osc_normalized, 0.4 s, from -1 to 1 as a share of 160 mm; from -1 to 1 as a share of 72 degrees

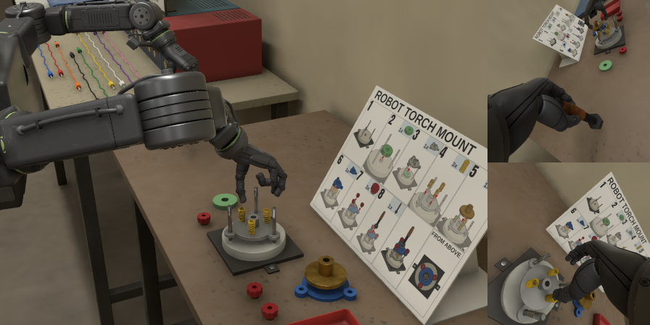R 537 -58 121, 2 -13 -99, 99 14 0, 56, tips 12 5 105, 20 73 106, 5 74 106, -8 33 56, -18 33 50. L 463 362 189, 0 0 -100, -76 64 0, 15, tips 14 -24 105, 18 -53 106, 4 -50 105, -10 -45 102, -23 -46 92. Base. Camera 260 -1041 715, 22 86 -46, 97 -25 -2

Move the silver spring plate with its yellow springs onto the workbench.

[-0.002, 0.002, -0.271, -0.002, -0.001, 0.000, -0.40, 0.000, 0.000, 0.000, 0.000, 0.000, 0.000, 0.000, 0.000, 0.000, 0.000, 0.000, 0.000, 0.000, 0.000, 0.000, 0.001, -0.004, 0.001, 0.000, 0.000, 0.000, 1.00, 0.000, 0.000, 0.000, 0.000, 0.000, 0.000, 0.000, 0.000, 0.000, 0.000, 0.000, 0.000, 0.000, 0.000, 0.000, 0.000, 0.000, 0.000]
